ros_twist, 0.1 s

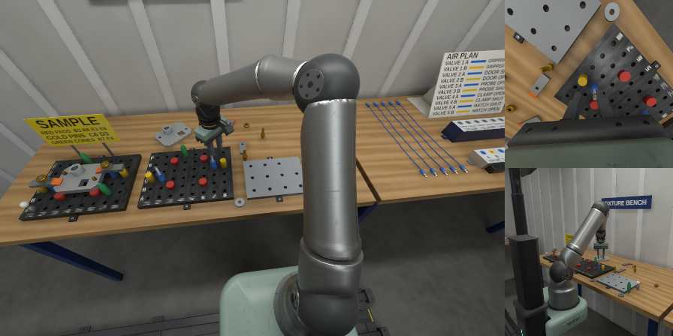R 545 213 125, 1 0 -100, -72 69 -1, 29. Base. Camera 8 141 667, 62 -7 -78, -12 -99 0

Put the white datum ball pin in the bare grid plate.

twist: {linear: {x: -0.041, y: -0.263, z: 0.052}, angular: {x: 0.01, y: 0.02, z: 0.39}}
gripper: {position: 0.040}
cmd_vel: {linear: {x: 0.000, y: 0.000}, angular: {z: 0.00}}
